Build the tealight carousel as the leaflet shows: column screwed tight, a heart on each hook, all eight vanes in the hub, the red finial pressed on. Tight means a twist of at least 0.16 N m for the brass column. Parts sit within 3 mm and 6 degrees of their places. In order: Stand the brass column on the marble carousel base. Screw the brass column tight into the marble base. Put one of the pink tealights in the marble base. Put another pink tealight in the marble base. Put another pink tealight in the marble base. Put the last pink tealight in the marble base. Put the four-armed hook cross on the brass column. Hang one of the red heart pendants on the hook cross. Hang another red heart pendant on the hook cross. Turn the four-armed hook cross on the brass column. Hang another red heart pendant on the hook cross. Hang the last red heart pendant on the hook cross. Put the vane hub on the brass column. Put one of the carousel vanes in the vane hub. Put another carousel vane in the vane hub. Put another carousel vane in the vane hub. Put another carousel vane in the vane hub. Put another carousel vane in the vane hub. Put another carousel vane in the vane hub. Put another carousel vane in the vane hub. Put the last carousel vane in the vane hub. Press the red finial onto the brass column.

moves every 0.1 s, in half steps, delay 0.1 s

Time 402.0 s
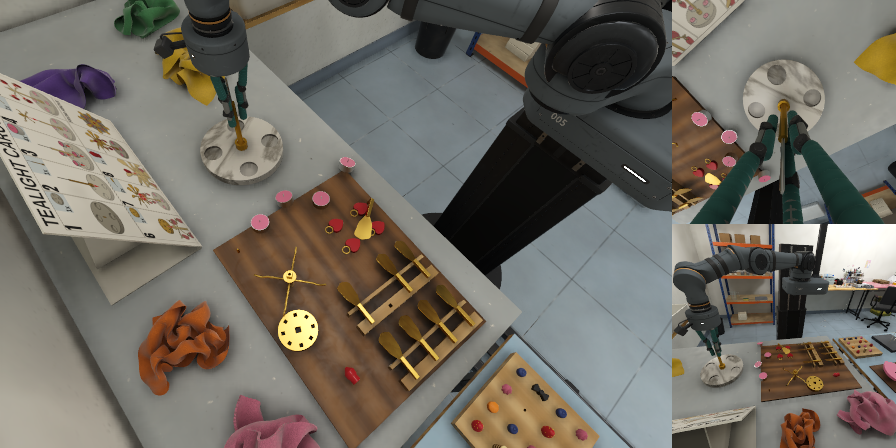C563 R458645385500600500419500558019e513558366

R500500500500394500500
R501502502500396500500
R500498500500394500500
R502500499500394500500
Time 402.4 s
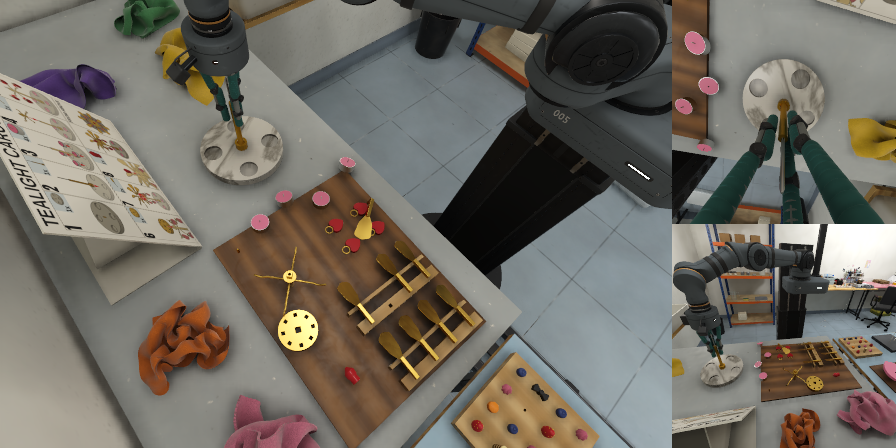C563 R458644385500600500402500481019e512555367

R500500500498396501500
R500500500498396501500
R498498501500396500500
R500498500500394500500e498490504
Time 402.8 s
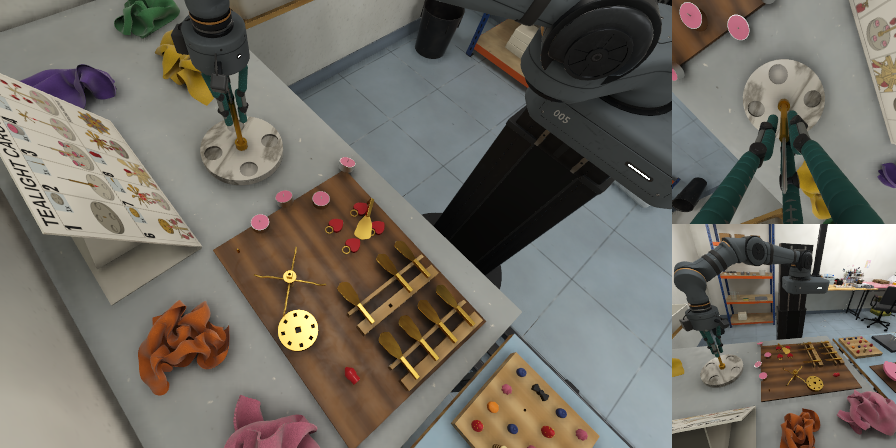C563 R458644385500600500446500416019e512551368

R500500500500396500500
R502500499500396500500
R500500500500396500500
R500500500500396500500
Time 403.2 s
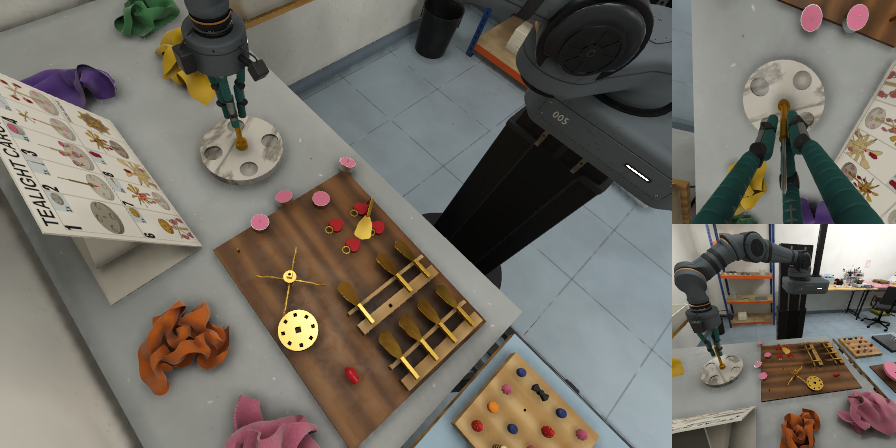C563 R458644385500600500524500403019e511548369

R500500500500394500500
R500500500500394500500
R500500500500396500500
R500500500499396498500
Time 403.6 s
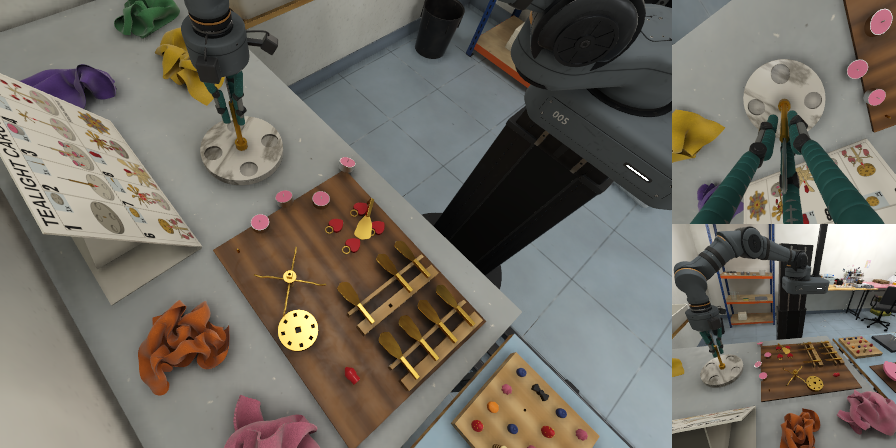C563 R458644385500600500587500451019e510545371

R500500500500396500500
R501500502500398500500
R500498500500416500500
R500500500500442500481
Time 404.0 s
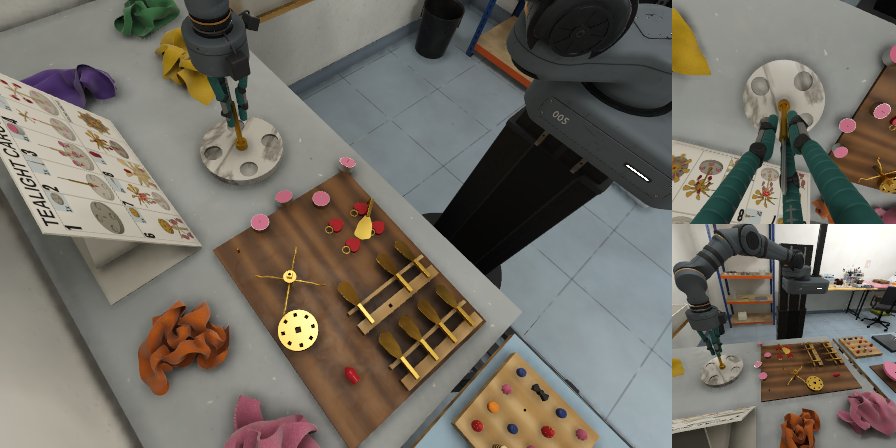C563 R458644385500600500597500525019e510543373

R500500500500490500500
R500500500500540500500
R500500500500576500500
R500500500500598500500
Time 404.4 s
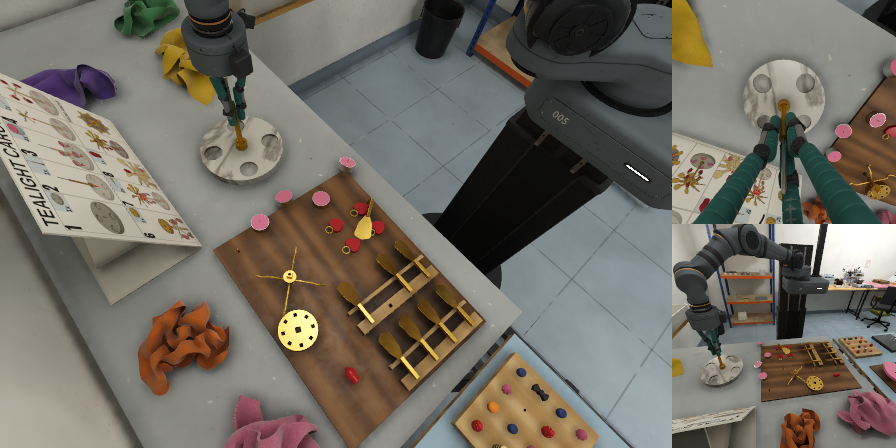C563 R458644385500600500598500520012e509543373

R500500500500604500500e502514487
R500500500500606500500
R500500500500606500500
R500500500500604500500
